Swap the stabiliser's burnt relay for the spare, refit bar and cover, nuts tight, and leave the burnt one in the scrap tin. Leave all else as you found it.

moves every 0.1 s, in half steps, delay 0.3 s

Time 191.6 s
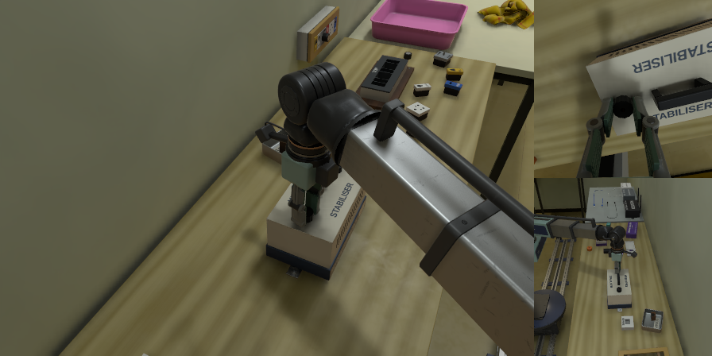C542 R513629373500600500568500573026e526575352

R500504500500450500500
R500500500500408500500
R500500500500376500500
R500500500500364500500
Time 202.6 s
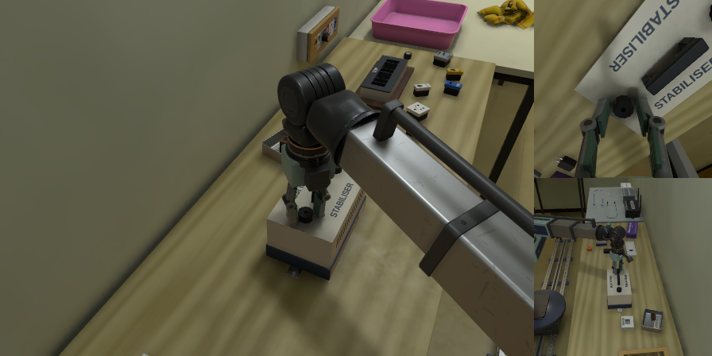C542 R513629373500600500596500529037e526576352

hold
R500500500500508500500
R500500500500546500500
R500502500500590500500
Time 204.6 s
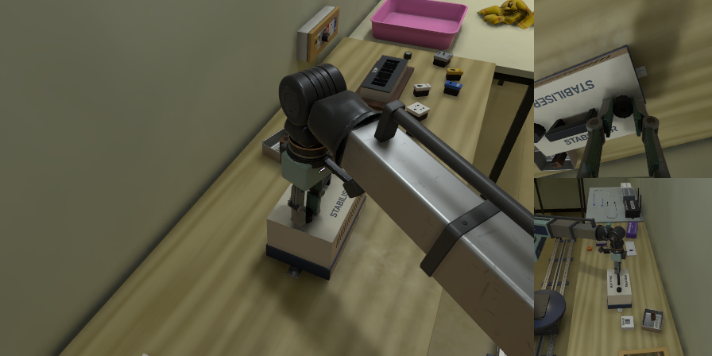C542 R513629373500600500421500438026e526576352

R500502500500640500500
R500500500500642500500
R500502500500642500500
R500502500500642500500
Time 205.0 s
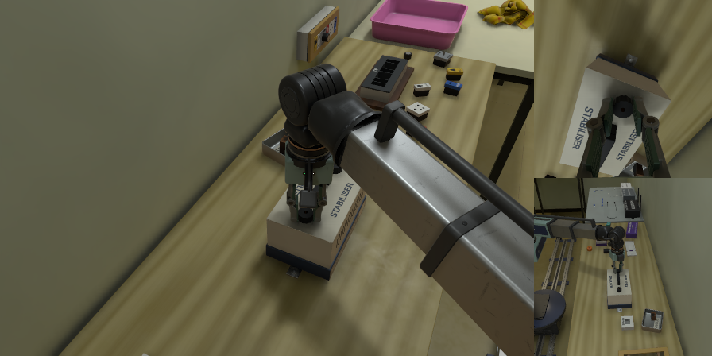C542 R513629373500600500401500515026e526576352

R500502500500642500500
R500502500500642500500
R500502500500642500500
R500502500500640500500
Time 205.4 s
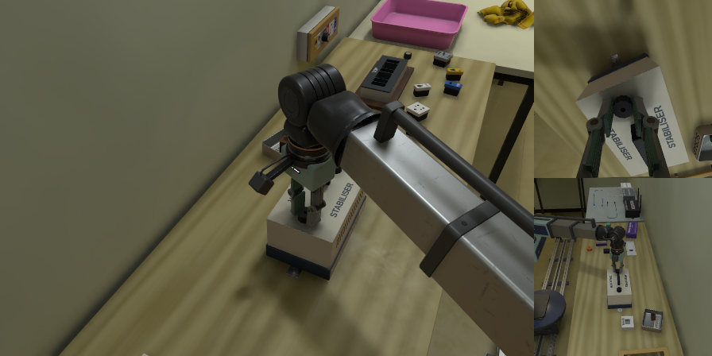C542 R513629373500600500444500583026e526576352

R500502500500640500500
R500502500500634500500
R500502500500596500500
R500500500500552500500
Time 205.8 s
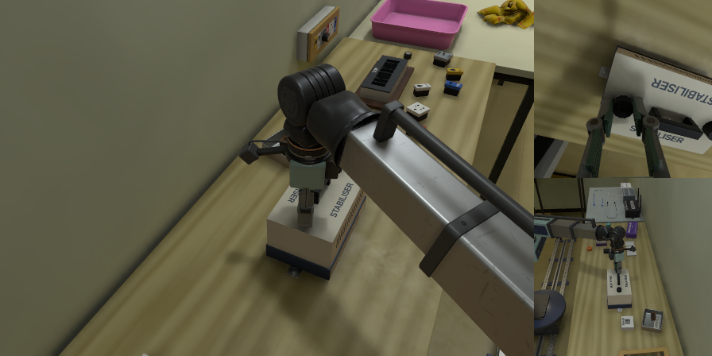C542 R513629373500600500523500597026e526576352

hold
hold
hold
hold
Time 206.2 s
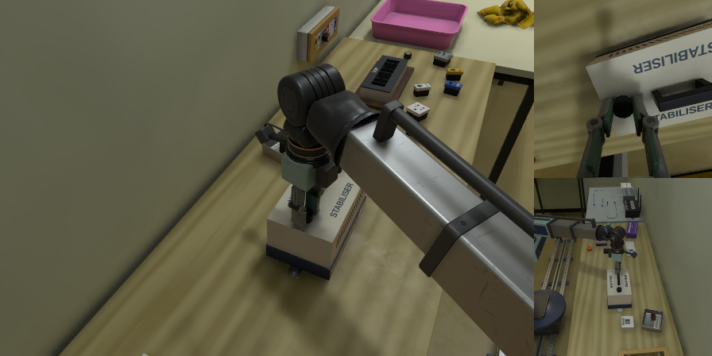C542 R513629373500600500568500573026e526576352

R500500500500498500511
R500500500500486500500
R500500500500448500500
R500500500500406500500
R500500500500376500500
R500500500500364500500
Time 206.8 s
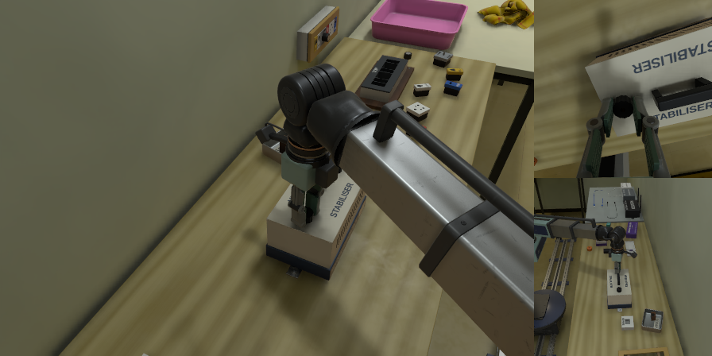C542 R513629373500600500567500574027e526576352

R500500500500362500500
R500500500500360500500
R500500500500360500500
R500500500500358500500
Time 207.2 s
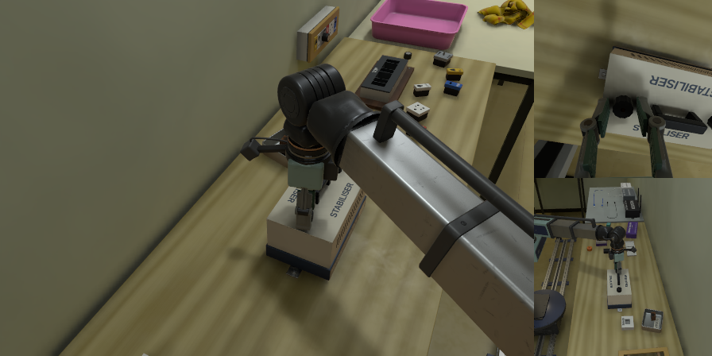C542 R513629373500600500512500599037e526576352

R500500500500360500500
R500500500500360500500
R500500500499360498500
R500500500499360498500
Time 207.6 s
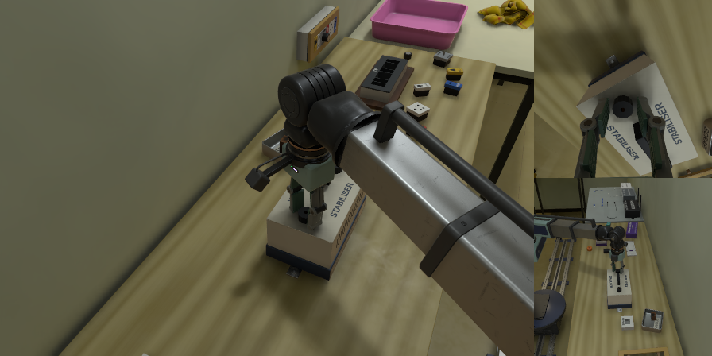C542 R513629373500600500436500577037e526576352

R500502500499358498500
R500502500500358500500
R500500500500360500500
R500500500500360500500
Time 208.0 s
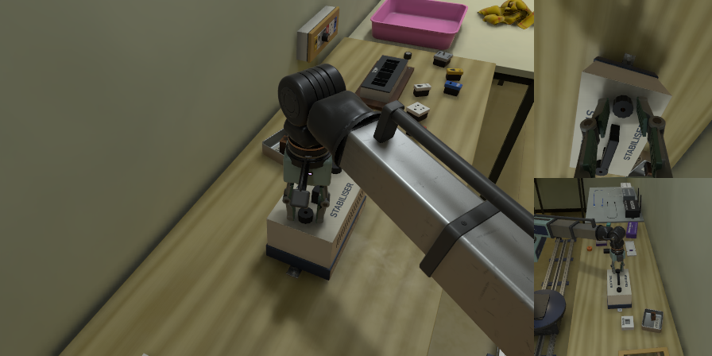C542 R513629373500600500400500506037e526576352

R500500500500360500500
R500500500500360500500
R500500500500360500500
R500500500500360500500
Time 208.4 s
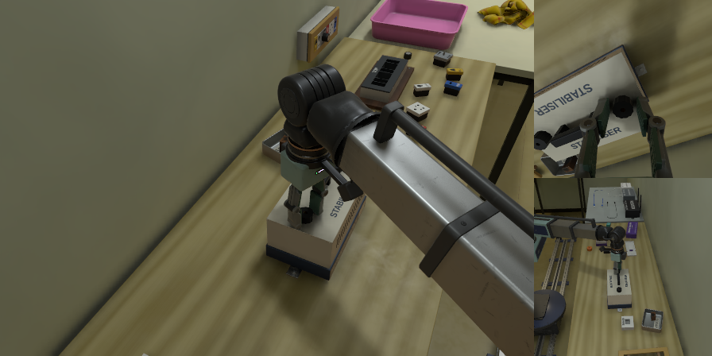C542 R513629373500600500427500431037e526576352

R500500500500358500500
R500500500500358500500
R500500500500360500500
R500500500500360500500
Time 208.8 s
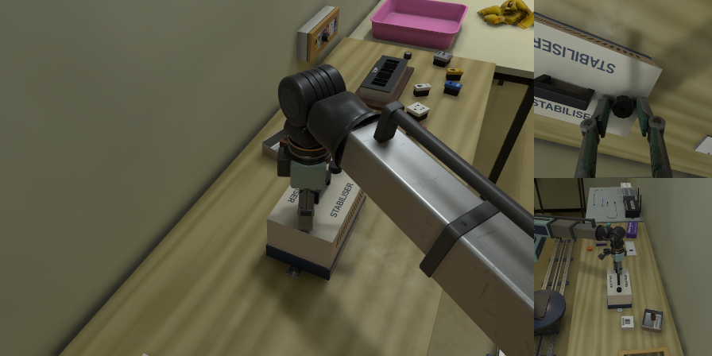C542 R513629373500600500500500400037e526576352

R500500500500360500500
R500500500500360500500
R500500500500360500500
R500500500500366500500
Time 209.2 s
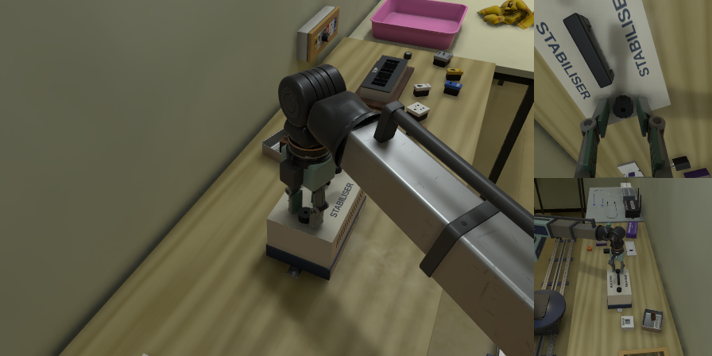C542 R513629373500600500573500432037e526576352

R500500500500404500500
R500500500500448500500
hold
R500500500500496500463
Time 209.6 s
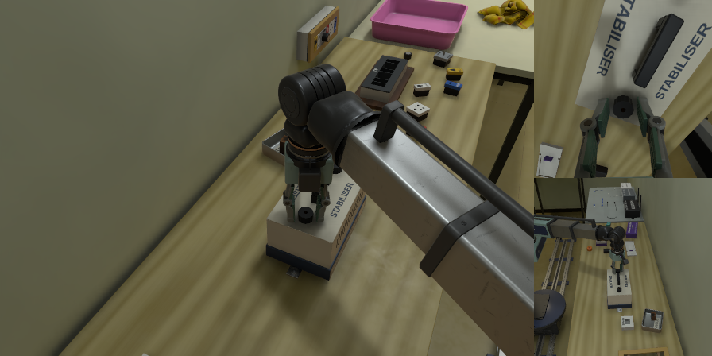C542 R513629373500600500600500506037e526576352

hold
hold
hold
R500500500500508500500
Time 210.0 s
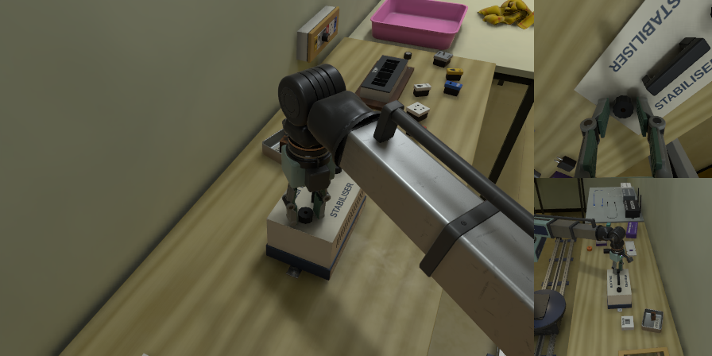C542 R513629373500600500596500529037e526576352

R500500500500546500500
R500500500500590500500
R500500500500624500500
R500500500500636500500
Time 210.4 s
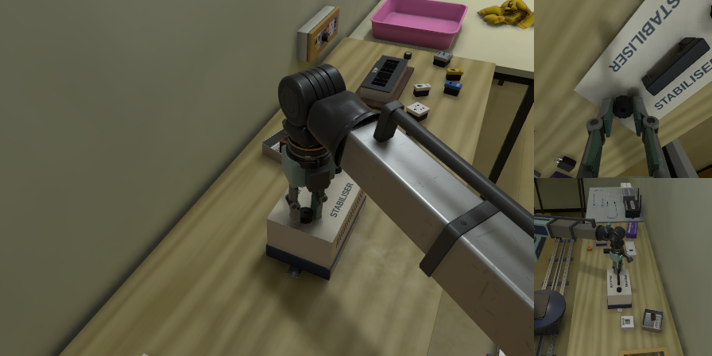C542 R513629373500600500596500528026e526576352

R500500500500640500500
R500500500500642500500
R500500500500642500500
R500500500500642500500
